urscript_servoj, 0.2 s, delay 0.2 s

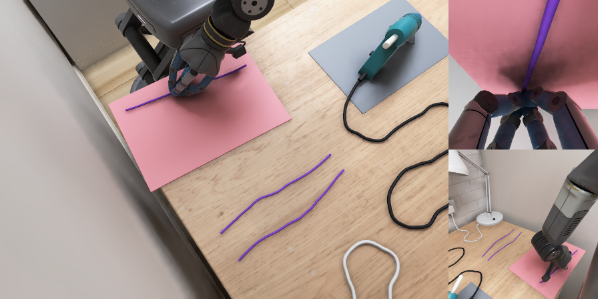R joints -92 29 131 -62 47 107, 158 272 903, 65 -7 -76, 60 65 46, 0, tips 0 -5 121, 6 0 122, 0 4 127, -6 0 126. Torso joints 224. Camera 271 598 1515, -18 -26 -95, -82 57 0
servoj([-1.6069, 0.5006, 2.2893, -1.0830, 0.8226, 1.8693])
rq_move(255)
set_thumb([0.000, -0.005, 0.121])
set_index([0.006, 0.000, 0.122])
set_middle([0.000, 0.004, 0.127])
set_ring([-0.006, 0.000, 0.126])
set_torso([0.224])

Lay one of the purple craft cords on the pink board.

servoj([-1.5987, 0.4853, 2.2895, -1.0775, 0.8271, 1.8495])
rq_move(206)
set_thumb([0.000, -0.020, 0.123])
set_index([0.021, 0.000, 0.123])
set_middle([0.000, 0.023, 0.125])
set_ring([-0.020, 0.000, 0.123])
